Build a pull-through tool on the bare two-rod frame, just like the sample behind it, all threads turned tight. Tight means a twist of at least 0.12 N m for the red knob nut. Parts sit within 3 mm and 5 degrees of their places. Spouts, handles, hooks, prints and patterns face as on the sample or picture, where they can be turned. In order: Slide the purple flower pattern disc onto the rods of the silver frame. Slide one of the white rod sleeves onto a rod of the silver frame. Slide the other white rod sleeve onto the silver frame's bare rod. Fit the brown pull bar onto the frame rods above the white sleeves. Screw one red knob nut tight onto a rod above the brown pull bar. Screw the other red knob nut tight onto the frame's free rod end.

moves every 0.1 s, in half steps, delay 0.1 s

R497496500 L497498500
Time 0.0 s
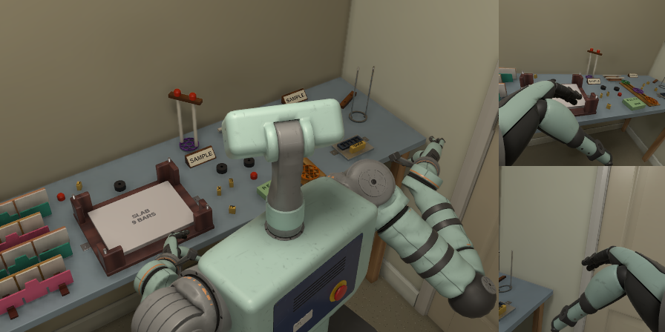C541 R617735536490563577577456547081t513490603i518589604m503590605e616731420 L473752468564558550559505419080t513510603i518411604m503411605e459769366

Lm500501500
Li498500500m500516499
Li496500500m500537488
R499498501 Li496500500m501547468
Li497500500m502536463
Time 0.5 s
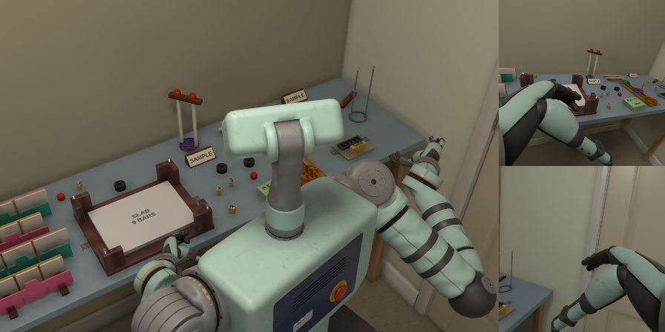C541 R617735536490563577577456547081t513490603i518589604m503590605e616731420 L473752468564559550559505419073t513510603i515411604m503438599e459769365

Lm501516473
hold
Lm500502494
Lm500501495
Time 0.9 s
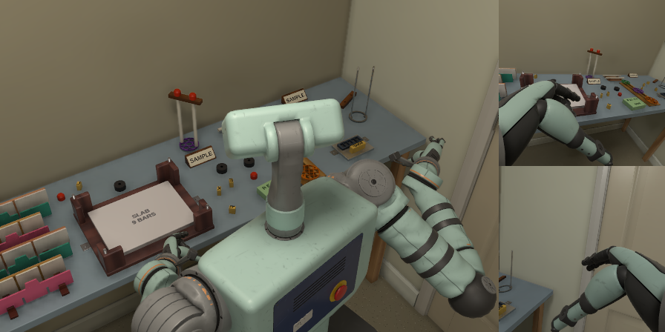C541 R617735536490563577577456547081t513490603i518589604m503590605e616731420 L473752468564559550559505419060t513510603i513411604m505463567e459769365

R490504510500496500500 L490506507500502503500
R478518524500490500500e491530520 L477518517500504511500
R465532542501482499500e490542535 L463530531500506517500
R455542557501476499500 L450544540498508524500
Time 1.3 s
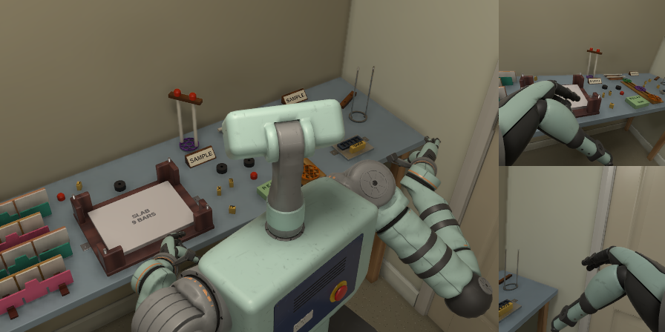C541 R614738540485563576574456550081t513490603i518589604m503590605e615734422 L470755471562562548556508418060t513511603i513411604m505464562e456768366

R443546564501472499500 L441544543498508530500
R431542561500470497500 L440536539500510531500
R420532553501470496500 L443526533500512531500
R409518541503468494500 L443514528500512531500
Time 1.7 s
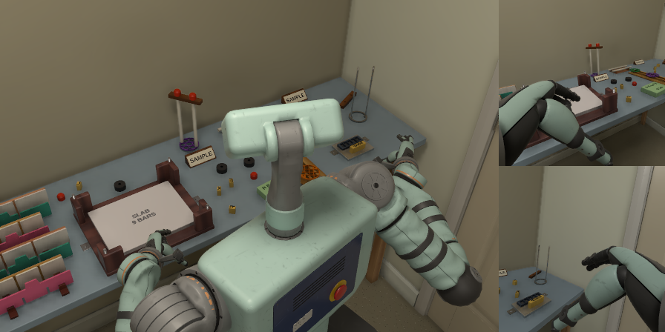C541 R601748553471563572561454564081t513490603i518589604m503590605e616741434 L458765480550575543547519414060t513511603i513411604m505464562e445766371

R402510534503468494500e515504555 L446504522498512533500
R398504530503468494500e516500560 L450496521498512533500
R396500525502468493500e510502562 L453490518498512533500
R395498521502468493500e506504564 L455484516498512533500
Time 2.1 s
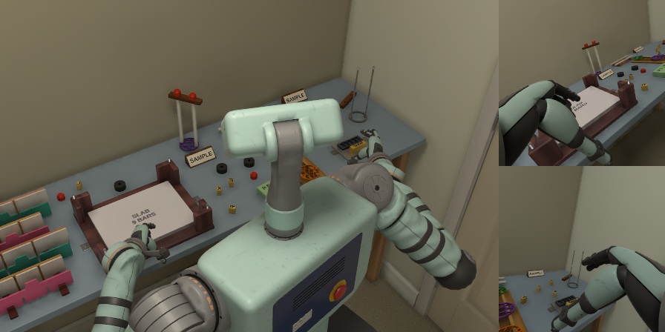C541 R579750561458563565542450576081t513490603i518589604m503590605e618744446 L446766485535586539533528410060t513511603i513411604m505464562e433760377

R394494517503468492500e503502567 L457480516497512531500
R392490513504468493500e502500571 L459478515497512531500
R391488508504470493500e499498574 L460474516497512531500
R392486504506470492500e493498576 L462476518497512531500
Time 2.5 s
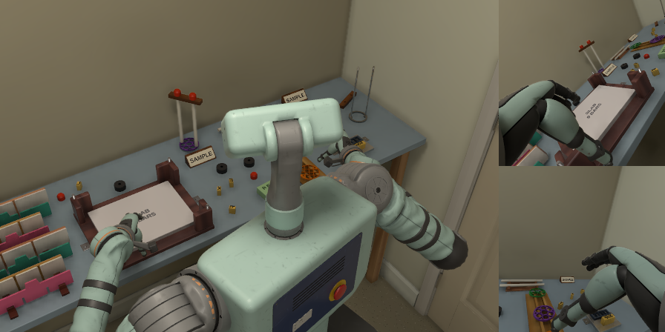C541 R555750565447564556521446582081t513490603i518589604m503590605e618745461 L436763488516593534516531406060t513511603i513411604m505464562e423753382

R392482501506470492500e488496579 L467474521497512531500
R391482500506470492500e483492583 L469474522494512531500
R393482499506470492500e478490583 L471474525494512531500
R394480494506470492500e472490583 L474478531494512531500
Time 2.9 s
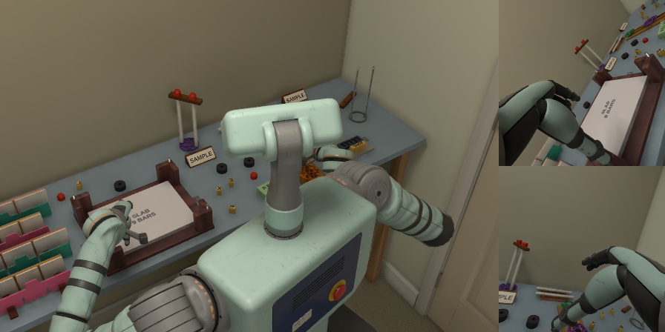C541 R531747565441566547499442581081t513490603i518589604m503590605e615745478 L428758494497595530500530405060t513511603i513411604m505464562e415746389

R393480490507470490500 L478480535494512531500
R393478487509470492500 L481482538492510532500
R394476486509470492500 L485488542491510531500
R394476483509470492500 L489492549491512531500
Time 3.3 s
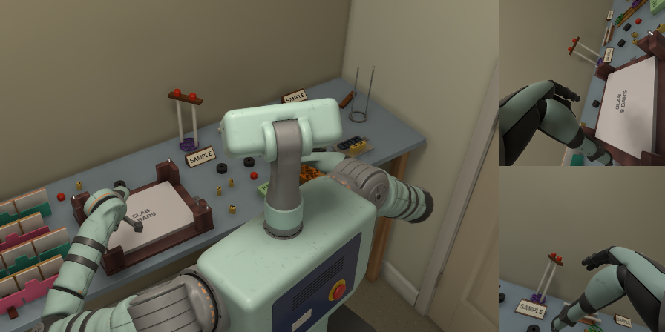C541 R507744564436568537477438575081t513490603i518589604m503590605e607744496 L423754502476594525486522404060t513511603i513411604m505464562e412739399

R394478480509470492500 L495498558491512531500
R396478476510472493500 L501504564490510530500
R396478473513472493500 L503508564490510530500
R396480467516472493500e430480557 L505510559490510527500
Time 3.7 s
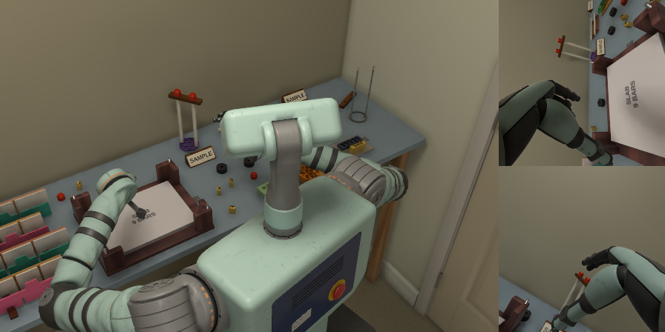C541 R484740560434569529459434563081t513490603i518589604m503590605e595741511 L421755516457588521473510404060t513511603i513411604m505464562e413733413

R397480463517472495500 L505510548493508521500
R399482459517472495500 L505506534496504515500
R404486453520474495500 L503502517497502508500
R414492449523478497500 L501498504
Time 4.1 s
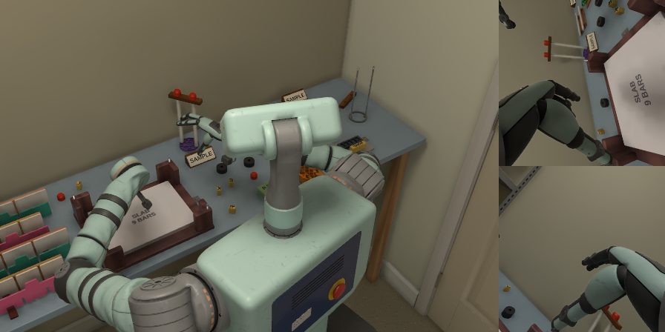C541 R462737553432569525444429544081t513490603i518589604m503590605e579737522 L421757526446582518468500405060t513511603i513411604m505464562e418729425

R431498447527484499500
R450504446528490500500
R468506453524494502500
R479506464517496503500
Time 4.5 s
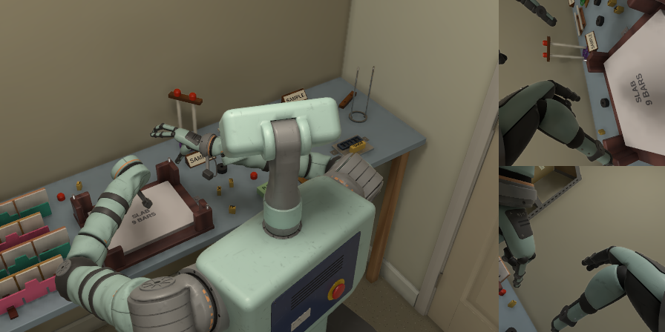C541 R448738542430564531440423523081t513490603i518589604m503590605e566741522 L421757526446582518468499405060t513511603i513411604m505464562e419728426

R488502479510498502500
R496500490
hold
hold
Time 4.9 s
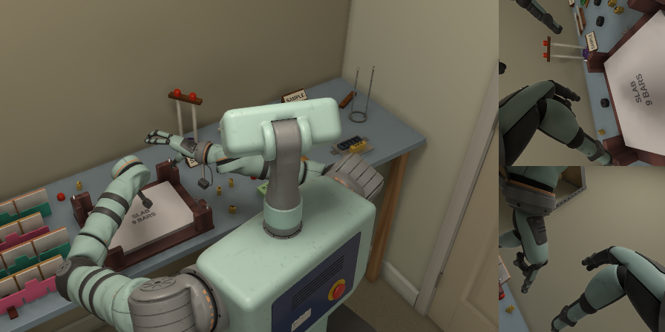C541 R446739539429562534440422518081t513490603i518589604m503590605e563745519 L422757526446582518468500405060t513511603i513411604m505464562e419728426

hold
hold
hold
R501494496 L500494494
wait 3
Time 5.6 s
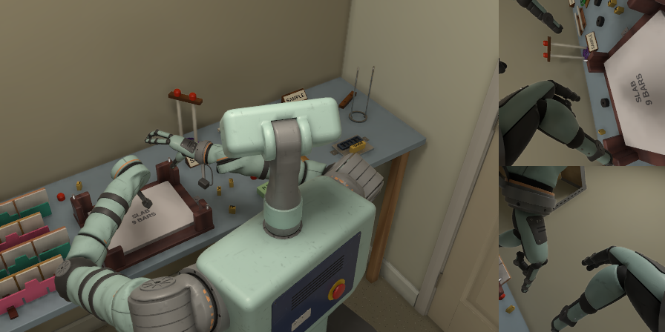C541 R446738539429562534440422518081t513490603i518589604m503590605e563745519 L421757526446582518468500405060t513511603i513411604m505464562e419728426

B501499496
B503495487
B505489475
B507483463
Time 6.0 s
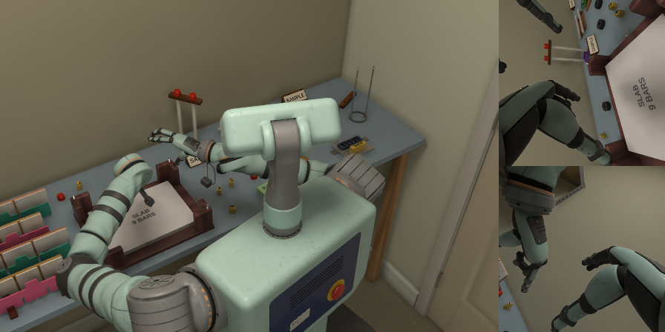C541 R449738542430562536441422519081t513490603i518589604m503590605e565745520 L424757529446582520465500406060t513511603i513411604m505464562e419728429

B509478452
B511475442
B513471434
B514469429
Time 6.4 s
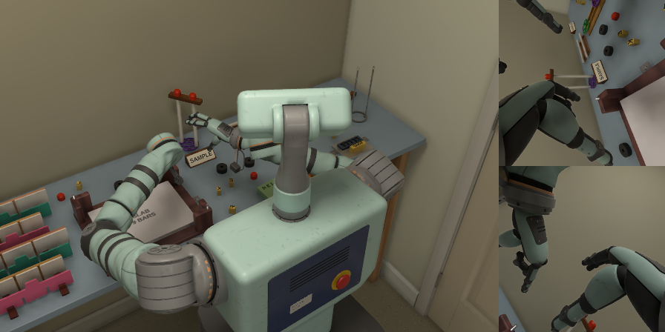C541 R475739562436562546445422528081t513490603i518589604m503590605e583745521 L448757553450582528451500413060t513511603i513411604m505464562e426728451

B514467426
B514467424
B513467425
B513468428
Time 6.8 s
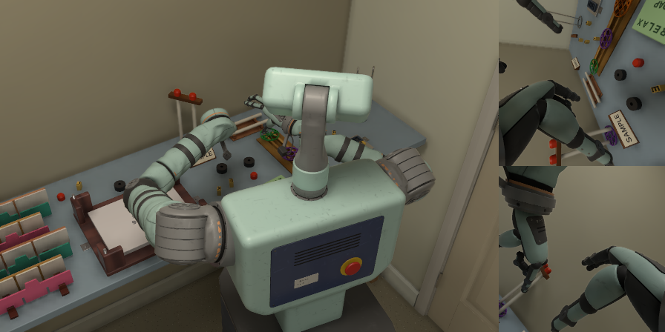C541 R516739582449562559452422540081t513490603i518589604m503590605e612745518 L488757580457582538433500426060t513511603i513411604m505464562e443728485

B512471434
B511475442
B510479451
B508483461
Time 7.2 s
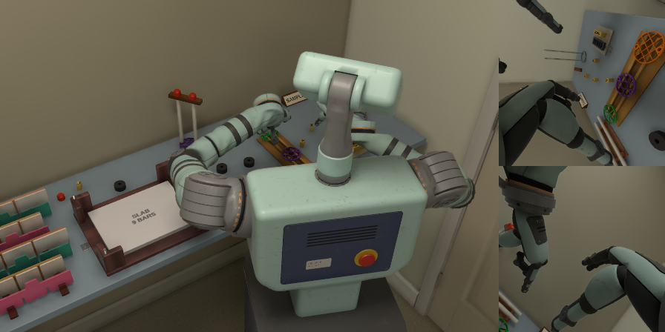C541 R554739592461562568461422549081t513490603i518589604m503590605e637745510 L527757595465582546420499440060t513511603i513411604m505464562e465728512

B505488473
B503494486
hold
hold
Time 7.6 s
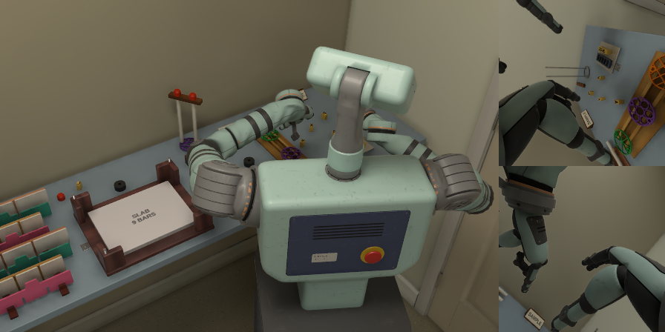C541 R568739593466562571465422551081t513490603i518589604m503590605e647745505 L541757598469582548416499446060t513511603i513411604m505464562e475728522

hold
hold
hold
L501498499
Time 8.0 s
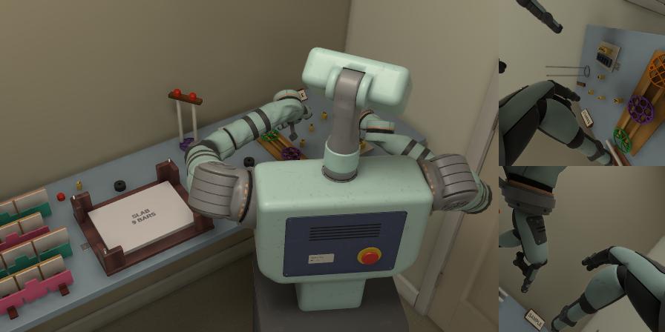C541 R567738593466562571464422551081t513490603i518589604m503590605e647745505 L540757598469582548416500446060t513511603i513411604m505464562e475728522

R500506497e492520497 L500506497e503514500
R497522497e483546494 L497522497e504536499
R496538499e480564494 L497540497e506554500
R497548500500500500500e480570491 L497550500e506562500
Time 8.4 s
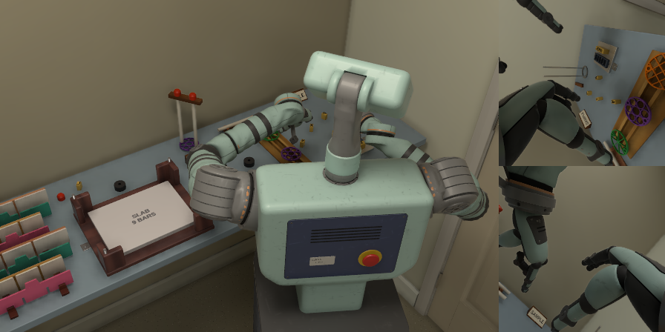C541 R567743593466562571464422551081t513490603i518589604m503590605e645750503 L540761598469582548416499446060t513511603i513411604m505464562e476732521

R497550500e482566493 L497548500500500500500e504560501
R499540499500500500500e487558498 L499540499e501554504
R500536497e492554500 L500536497500500500500e501552504
R499536496e492554500 L499536496e501552504
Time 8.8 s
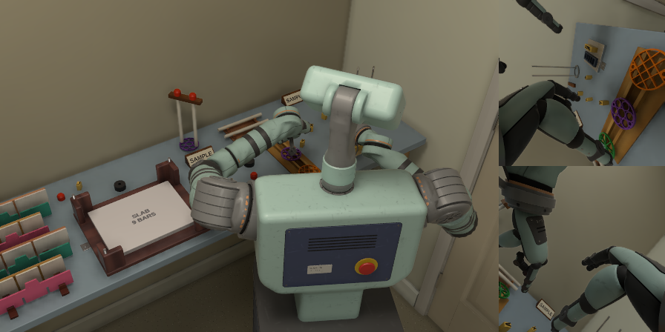C541 R567754593466562570464422552081t513490603i518589604m503590605e642764502 L540772598469582548416499446060t513511603i513411604m505464562e476745522

R499534496e490552501 L499534496e501552504
R499532499e490554501 L499532499e503552506
R499526499e490552504 L499526499e503552509
R499514496e490546507 L500516497e503546509
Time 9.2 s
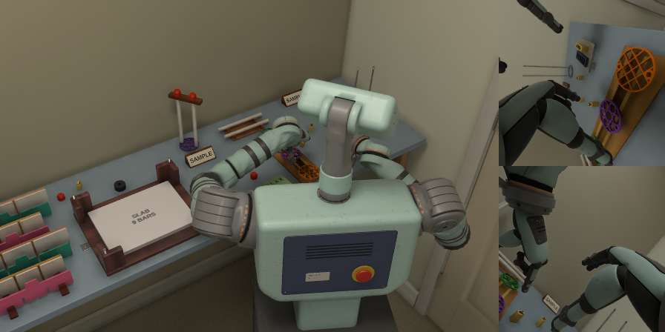C541 R567762593466562570464422552081t513490603i518589604m503590605e640776501 L540781598469582547416499446060t513511603i513411604m505464562e476757522

R499500496e491526503 L500500497e504524504
R499494496503500500500e494506500
R499494496
hold
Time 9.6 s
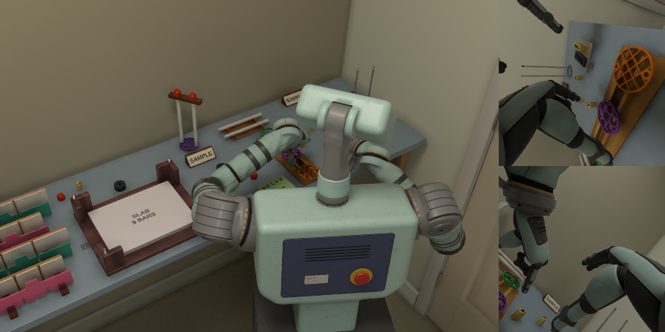C541 R567763593465562571464422551081t513490603i518589604m503590605e638782502 L540781598469582548416499446060t513511603i513411604m505464562e477763524

hold
L504510507501502499500
L510520516501504499500
L512528521503506500500
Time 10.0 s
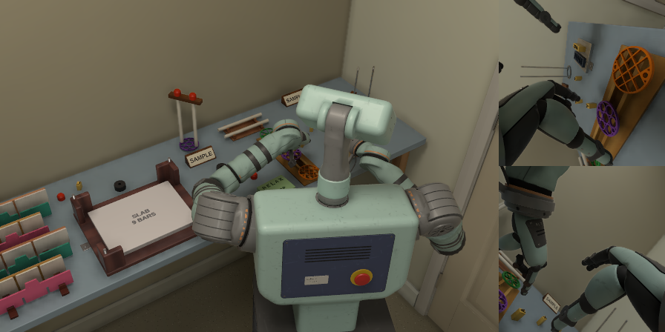C541 R567763593466562571464422551081t513490603i518589604m503590605e638782502 L541783599470582548415500447060t513511603i513411604m505464562e477763523

L514530523503506500500
L508526517500504500500
L500518511
L496508504
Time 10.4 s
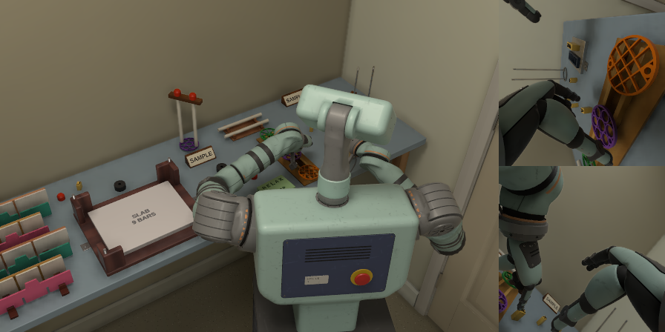C541 R567763593466562571464422551081t513490603i518589604m503590605e638782502 L543790604471582550414500450060t513511603i513411604m505464562e480762524

L497502500501502499500
hold
L499498496500500500500
L500496497
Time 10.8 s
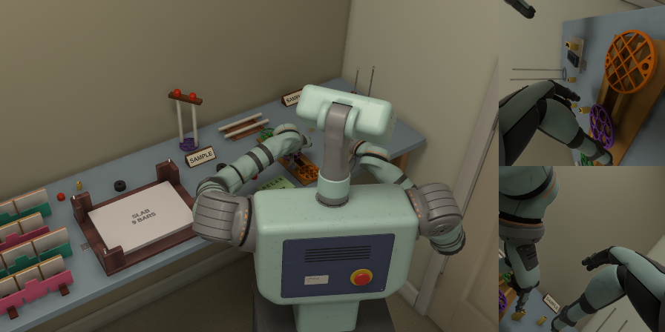C541 R567763593466562571464422551081t513490603i518589604m503590605e638782502 L543791605472582550413500450060t513511603i513411604m505464562e480762524

hold
L499498499
L494508503
L491516508500502500500
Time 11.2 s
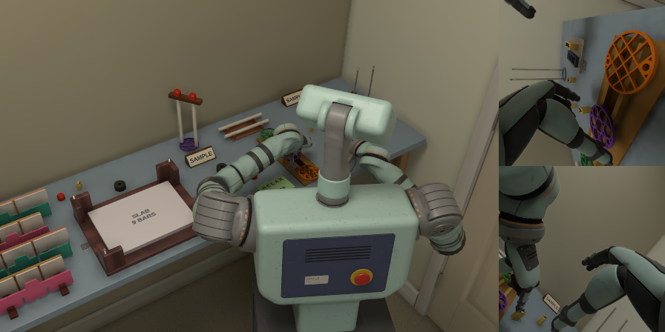C541 R567763593466562571464422551081t513490603i518589604m503590605e638782502 L543791605472582550413500450060t513511603i513411604m505464562e480762524

L491518511
L491518511
L490518510
L491514508
